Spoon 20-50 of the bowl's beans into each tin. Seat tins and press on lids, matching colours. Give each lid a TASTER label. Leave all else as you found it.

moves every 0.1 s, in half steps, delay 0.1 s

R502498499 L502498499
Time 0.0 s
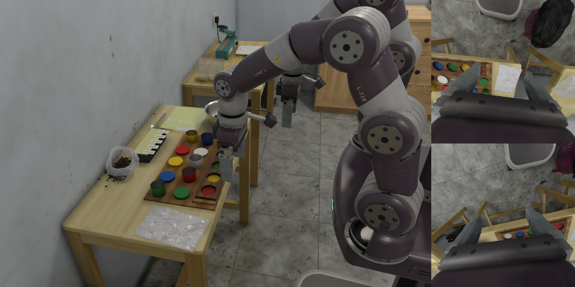C534 R555647507500600500468500405094e598543477 L507636431500600500467500406094e556546396

B500498502
B499494508
B498487517
B497480525
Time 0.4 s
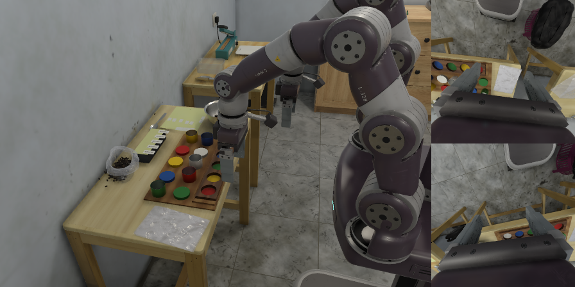C534 R554647508500600500471500404094e598543480 L508636431500600501470501405094e558546397

B497473533
B496468540
B495462548
B495457555
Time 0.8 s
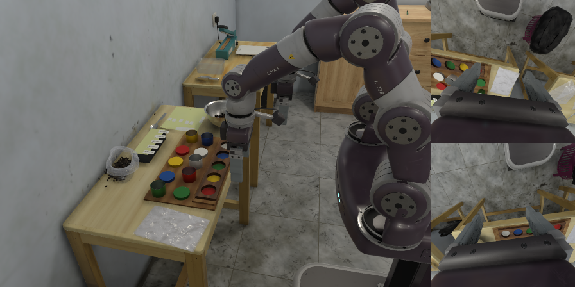C534 R550647513500600500483500402094e597543490 L513636431500600501481501402094e567546404

B495452560
B495448565
B495444570
R500500500 L500500500 B495440575
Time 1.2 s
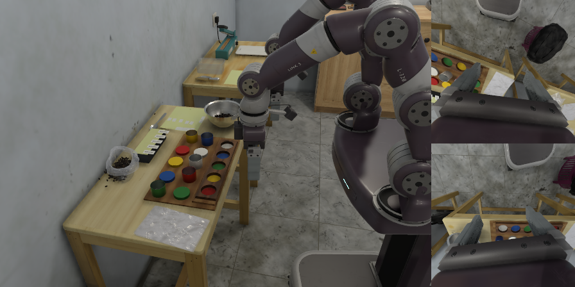C534 R541647521500600500502500400094e591543507 L521636433500600501501501400094e580546417

B495438578
B495437579
B495436581
B494435582
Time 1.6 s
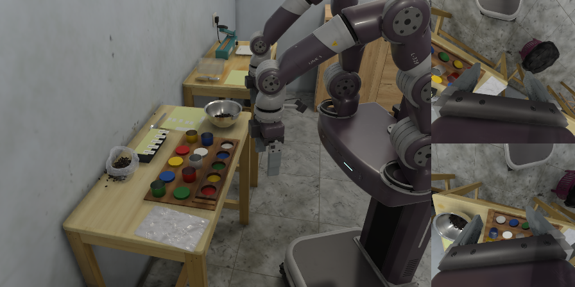C534 R529647527500600500526500403094e580543526 L530636438500600500525501403094e591546435

B494435583
B495436580
B495437578
B495440576
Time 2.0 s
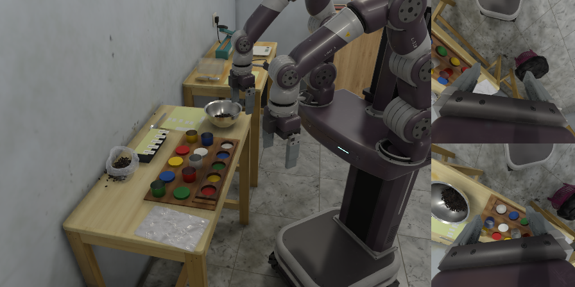C534 R515647531500600500549500413094e565543543 L538636444500600500548501412094e597546457

B495443573
B495446568
B495451562
B495455557
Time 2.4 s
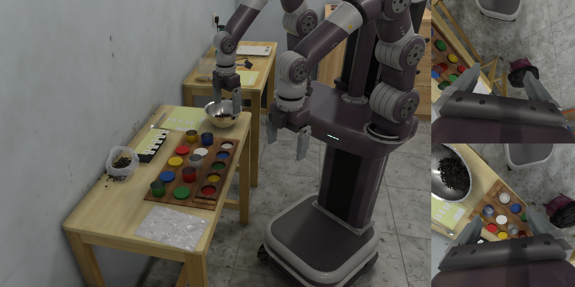C534 R501647531500600500568500427094e549543553 L544636452500600500567500426094e599546475

B495460550
B496466543
B497471536
B497478528
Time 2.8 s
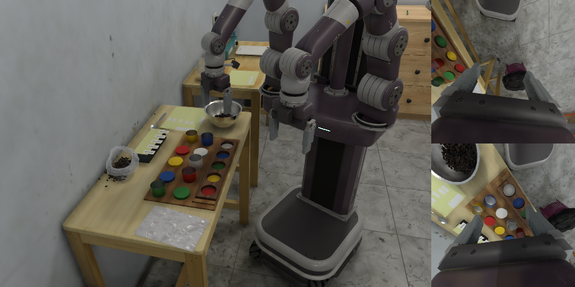C534 R494647529500600500576500435094e538543557 L546636456500600500575500434094e598546488

B498484520
B499491512
hold
hold
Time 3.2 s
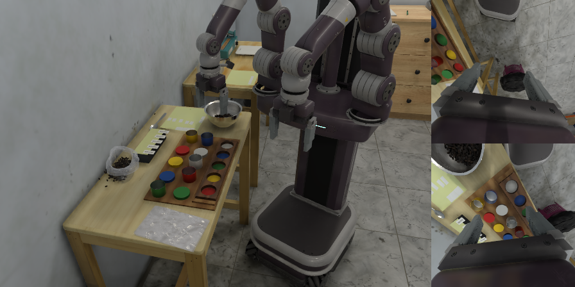C534 R492647529500600500578500438094e535543559 L546636457500600500578500437094e597546491

hold
hold
hold
R501496502 L501496502
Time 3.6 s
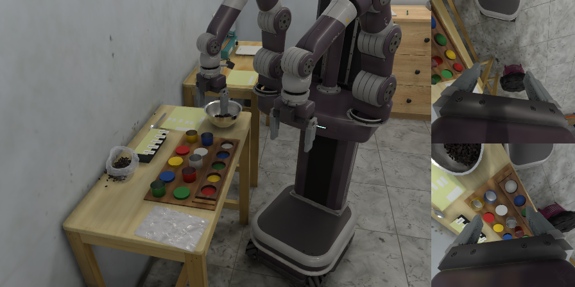C534 R492647528500600500578500438094e535543558 L547636457500600500578500437094e597546491

R502486501e500486500 L502486501e500486500
R502468499e500470500 L502468499e500470500
R502454499e500460500 L502456499e500460500
R502450501e503458503 L502452501e502458501
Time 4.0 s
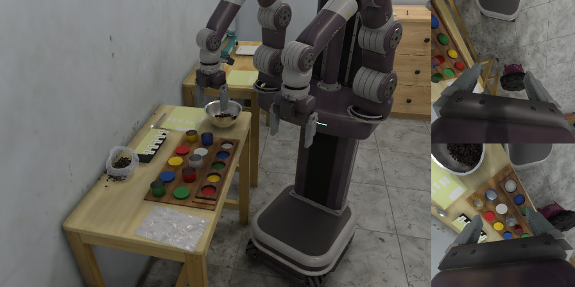C534 R492641528500600500578500438094e535537559 L547630457500600500578500437094e597541491

R502454501e502458501 L502452501e502458501
R501464502e498460499 L502462501e498460499
R501478502e493470496 L501480502e495470497
hold
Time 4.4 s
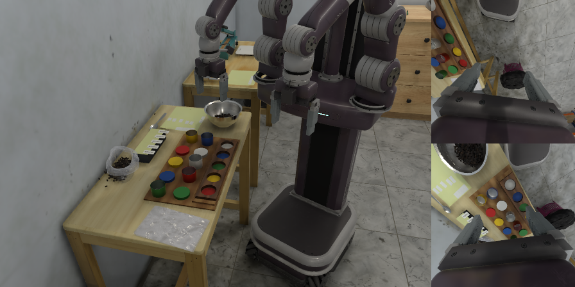C534 R492633529500600500578500438094e535529559 L547623457500600500578500437094e597532491

hold
hold
hold
R501500504500504500462
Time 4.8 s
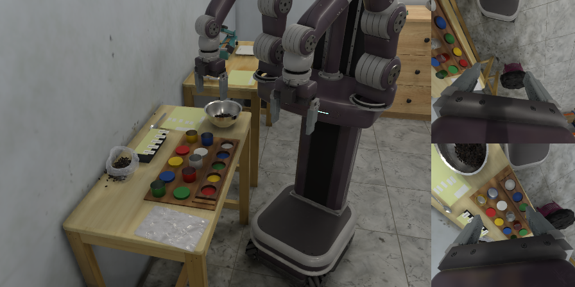C534 R492633529500600500578500438094e535529559 L547623457500600500578500437094e597532491

R493504519501528496500
R484510536500554492500
R480512544499566490500
R478512544501568489500
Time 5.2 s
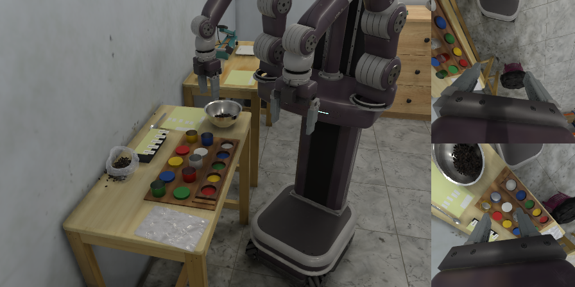C534 R488635536507600498548495412056e531530559 L547623457500600500578500437094e597532491

R478512544501568489500
R476512543501570489500
R476512543501568489500
R474512544501568491500
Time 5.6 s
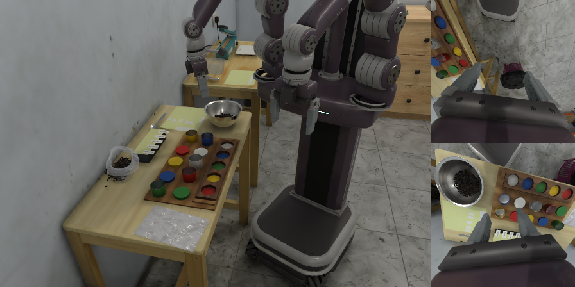C534 R483638544513599494504493400056e523532561 L547623457500600500578501437094e597532491

R472514544501568491500
R470518545501568489500
R466520546499568490500
R460522548497568490500
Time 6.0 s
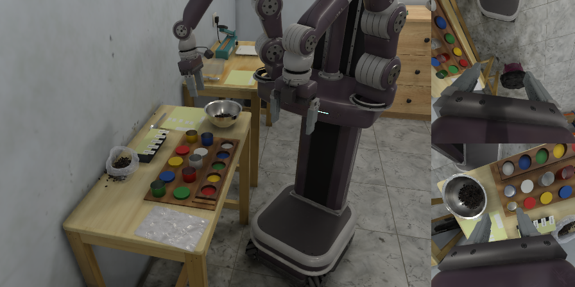C534 R476642554516598486453495412056e515535565 L546623457500600500578501437094e597532491

R453528552497568490500
R447534554495568491500
R440542556494568494500
R433550560492568494500
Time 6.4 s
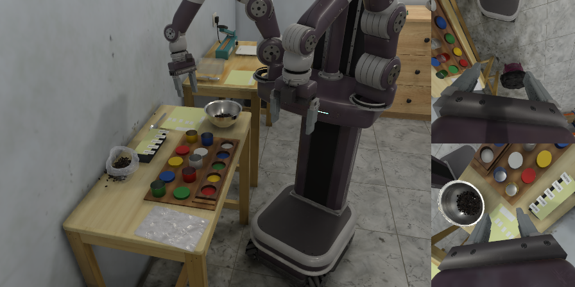C534 R462651567512595473412498453056e502542574 L546623457500600500578501437094e597532491

R423558563488564495500
R418566567487564498500
R416570568487562500500
R417566565487560500500 L504498499
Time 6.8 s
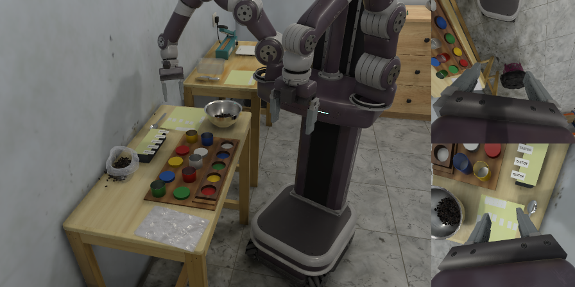C534 R447664579502592461400499493056e489558588 L546623457500600500578500437094e597532491

R426558558487554500500
R439548548490546501500
R465526528494528502500
R488508510
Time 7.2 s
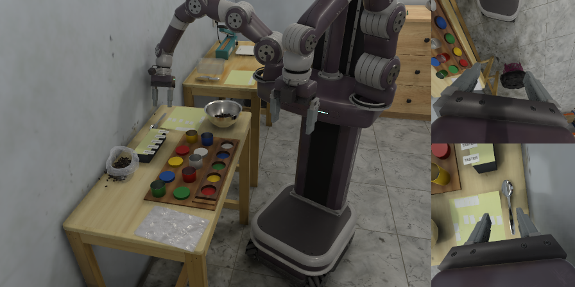C534 R434675590490589455403501525056e483572597 L546622457500600500578500437094e597532491

hold
hold
R500498500
hold
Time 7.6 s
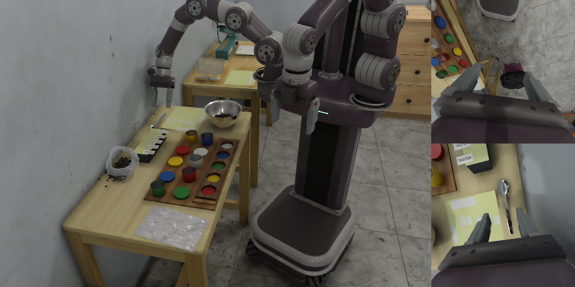C534 R434675590489589456403500525056e483572597 L547622457500600500578500437094e597532491

hold
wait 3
R502496499
R504496499
R504496499
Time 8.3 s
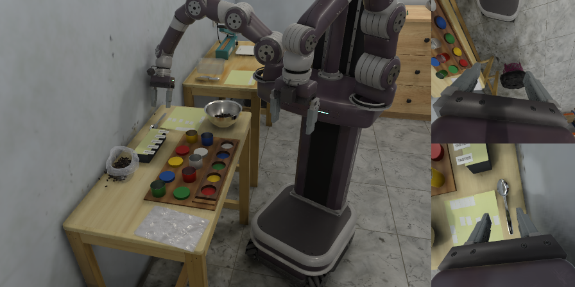C534 R434675590489589456403500525056e484571597 L547622457500600500578500437094e597532491

hold
hold
R495518489500498500468
R489540476
R487552477
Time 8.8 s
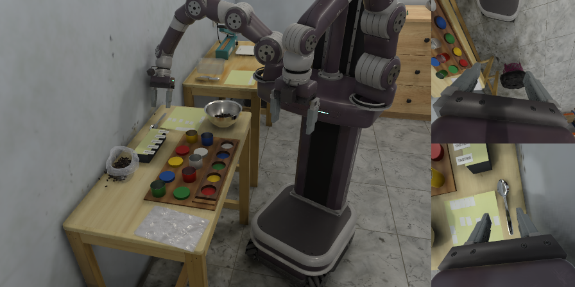C534 R433677588489589456403500525056e481575596 L547622457500600500578500437094e597532491

R489552485
R495542491501498502500
R499528498
R500514500
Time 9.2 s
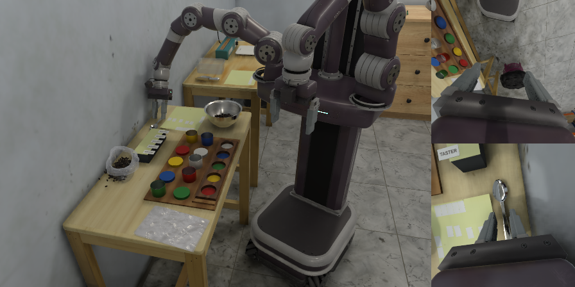C534 R431688585490589456403500523024e478583595 L546622457500600500578500437094e597532491

hold
hold
hold
hold
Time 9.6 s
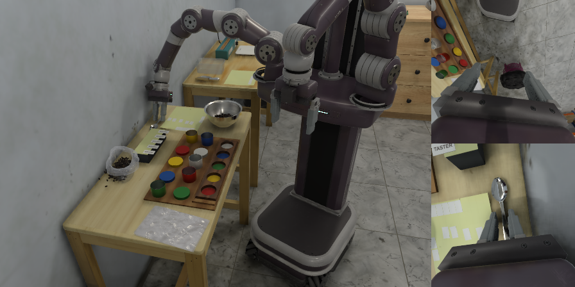C534 R430689585489589456403500523024e478584595 L547622457500600500578500437094e597532491

hold
R502500499500502500497
R502500499500502500496
hold
R502500499500500500497
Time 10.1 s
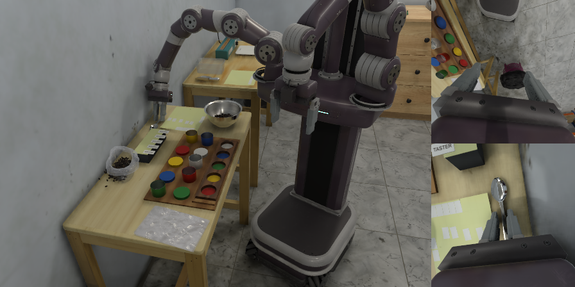C534 R430689585489589456403500524020e478583595 L547622457500600500578500437094e597532491

hold
R502500499500500500497
hold
R504500499500500500497
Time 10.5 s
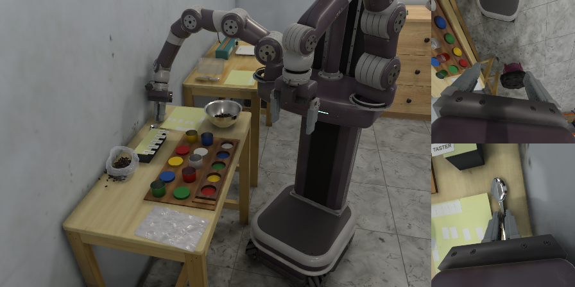C534 R430689585489589456403500524011e478583595 L547622457500600500578500437094e597532491

hold
R504500499500500500497
hold
hold
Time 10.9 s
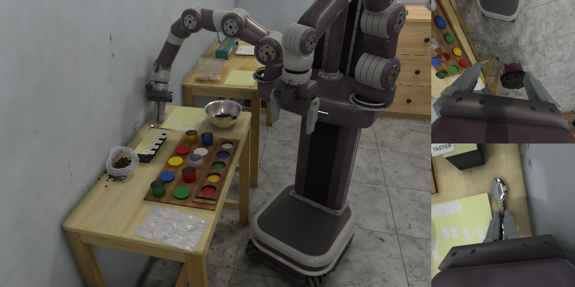C534 R430689585489589456403500524010e478583595 L547622457500600500578500437094e597532491

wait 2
R502500499500500500495
R504496499500500500495
R508478500500500500495
R520456504
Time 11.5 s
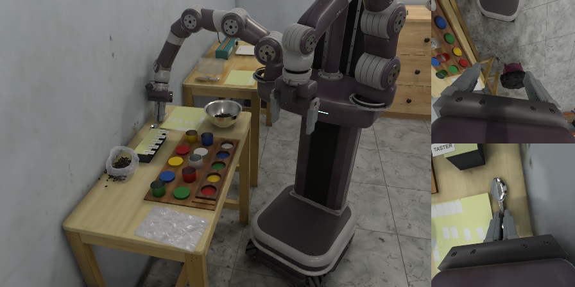C534 R431687585489589456403500524009e479581595 L546623457500600500578500437094e597532491

R546446519504504499500
R571446535507508496500
R587448546507510496500
R596452552509512495500
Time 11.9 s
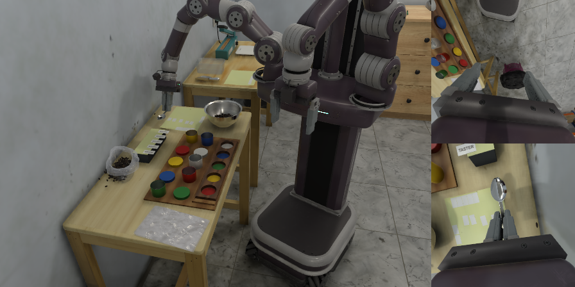C534 R447675593487591461405500531009e488567598 L547622457500600500578500437094e597532491

R598454554510512493500
R597454552510512493500
R600454553508512493500
R598454554508512493500
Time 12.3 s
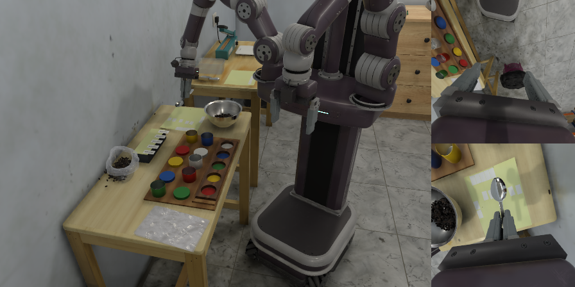C534 R465667603487594468408500539009e503553601 L547622457500600500578500437094e597532491

R598454554510512493500
R600454553511512495500
R600456553511512495500
R597456552508512493500
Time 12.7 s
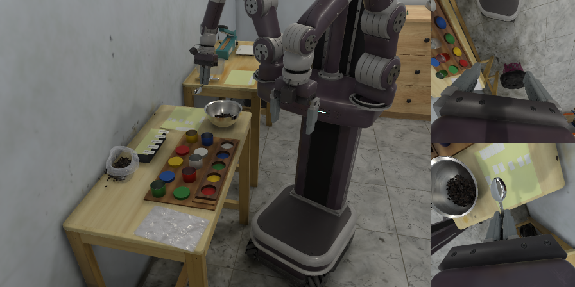C534 R486657615487596476412499547009e519543601 L547622457500600500578500437094e597532491

R591458550508512493500
R581462544508512493500
R550476527
R519490509
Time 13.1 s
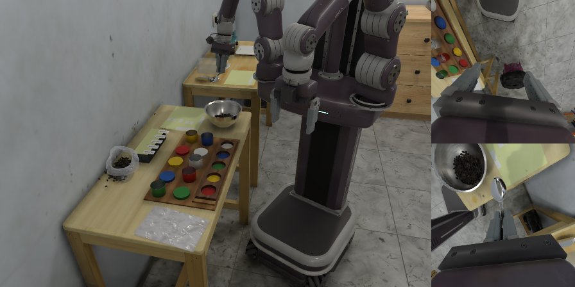C534 R502649624488598482416500554009e530537599 L547622457500600500578500437094e597532491

R504498501501500498500
hold
hold
B501501500
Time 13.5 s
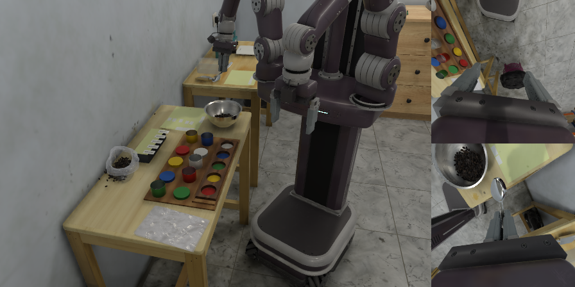C534 R502649624489598482416500554009e530537598 L547622457500600500578500437094e597532491

B505506500
B512516500
B520527500
B527537500
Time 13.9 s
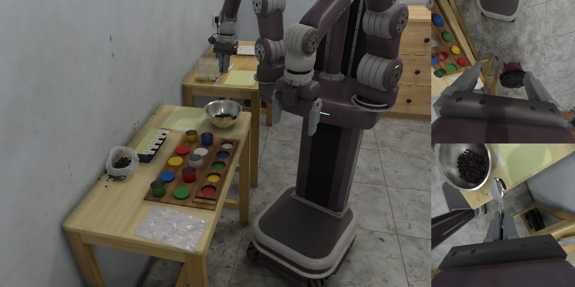C534 R504650614489598482416501554009e532537590 L549622448500600500578500437094e599532483

B532544500
B535548500
B536548500
B533544500
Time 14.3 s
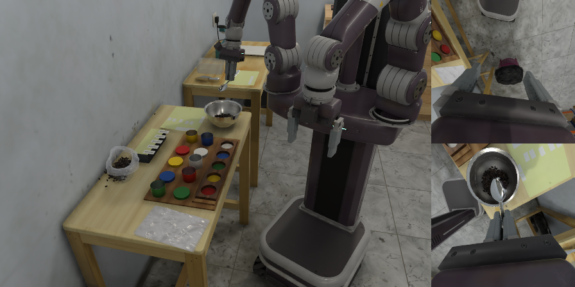C534 R511649589489598483416500554009e538537566 L556623422500600500578501437094e605532459

B529539500
B523532500
B516522500
B507510500
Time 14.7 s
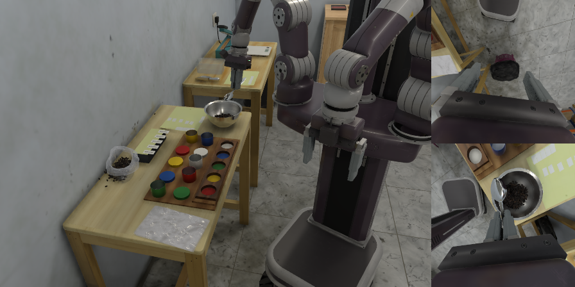C534 R515649574489598483416500554009e542537549 L560623407499600501578501437094e610532442

hold
hold
hold
hold
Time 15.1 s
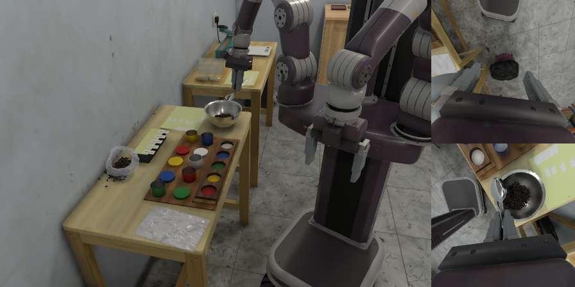C534 R514650575489598482416501554009e542537549 L559622409500600500578500437094e610532442

hold
hold
hold
R505506511512506490500
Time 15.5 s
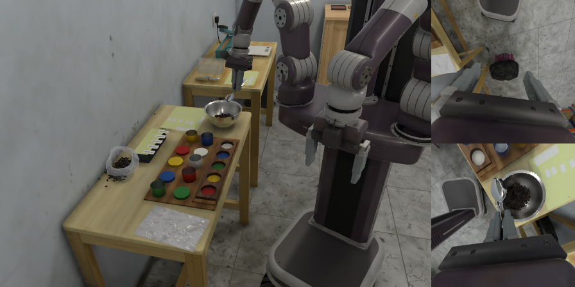C534 R515649575489598482416500554009e543537549 L560622408500600500578500437094e610532442

R508514520523514478500
R505516524526516475500
R503516524528516475500
R503516524528516475500
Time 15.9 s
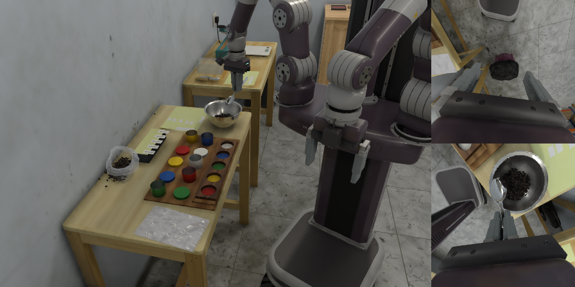C534 R516654580508600503424504565009e537538548 L560622408500600500578500437094e610532442

R503516522528516477500
R500518521528516477500
R498520520528516475500
R498522520528516475500
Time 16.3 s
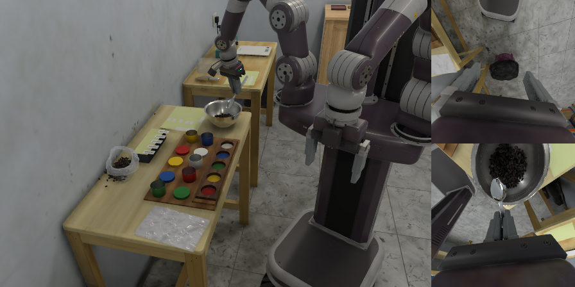C534 R515658584524595518432503573009e528544548 L560622408500600500578500437094e610532442

R497524518528516477500
R495538512525512478500
R495550506519508481500
R493550498
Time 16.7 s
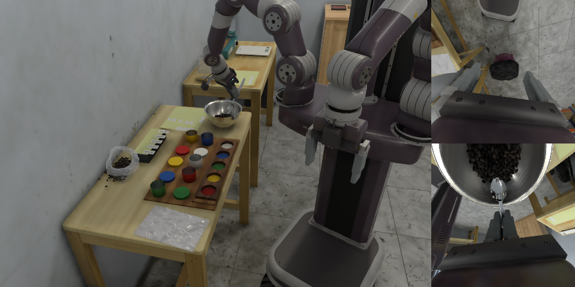C534 R514666587542585531439501579009e516555550 L560622408500600500578500437094e610532442

R491542492
R490528488494500508500
R488514487488500516500
R488512487482500524500
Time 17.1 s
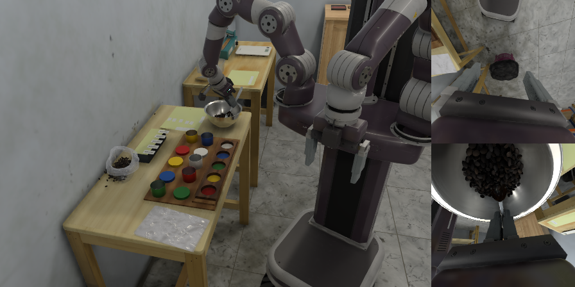C534 R511673585538588529439500580009e514559551 L560622408500600500578500437094e610532442

R488516487478500530500
R486514488478500530500
R483510486479500527500
R485502486480500525500
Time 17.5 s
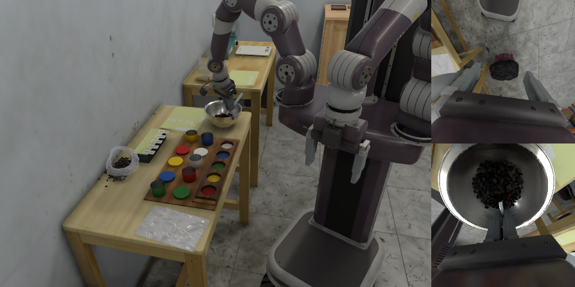C534 R507676582518597514439500580009e519556555 L560622408500600500578500437094e610532442

R488496487480500525500
R491492490479500525500
R496490493479500527500
R496488495479500527500
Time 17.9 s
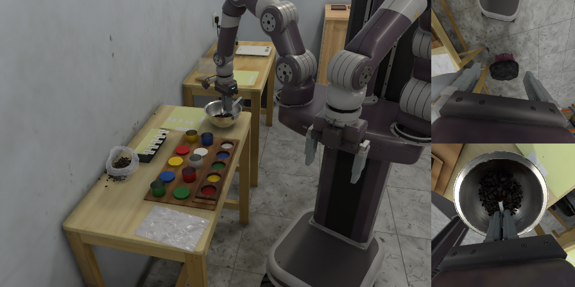C534 R505675580499600499440500580009e524553560 L560622408500600500578500437094e610532442

R497488497481500527500
R497484497481500527500
R497482497481500527500
R500480500482498524500
